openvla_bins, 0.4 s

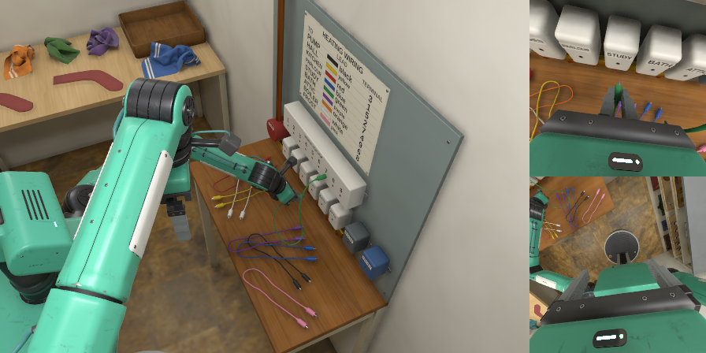R -139 47 734, 0 67 74, 16 73 -66, 110. L 110 68 1492, 56 33 76, 41 68 -61, 13. Base. Camera 2110, -1 -67 -74

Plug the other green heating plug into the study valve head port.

128 128 128 128 128 128 255 145 116 136 130 131 125 1 128 128 128
